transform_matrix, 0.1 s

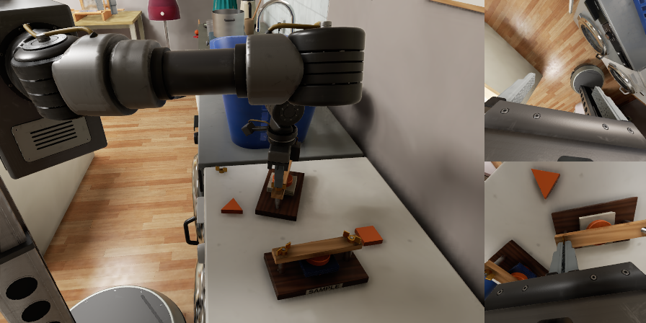R 458 -363 953, 0 0 -100, 81 58 0, 2. L 445 480 1266, 0 0 -100, 0 -100 0, 110. Base. Camera -47 -789 1450, 56 62 -55, 74 -67 -1
right matrix: -0.584 0.812 0.003 0.458 0.812 0.584 0.001 -0.363 -0.001 0.002 -1.000 0.953; gripper: 0.002
left matrix: 1.000 0.000 -0.001 0.445 0.000 -1.000 0.000 0.480 -0.001 0.000 -1.000 1.266; gripper: 0.110
base: 0.000 0.000 0.000

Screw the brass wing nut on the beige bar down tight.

right matrix: -0.048 0.999 0.002 0.457 0.999 0.048 -0.001 -0.364 -0.001 0.002 -1.000 0.953; gripper: 0.000
left matrix: 1.000 0.000 0.000 0.445 0.000 -1.000 0.000 0.480 0.000 0.000 -1.000 1.266
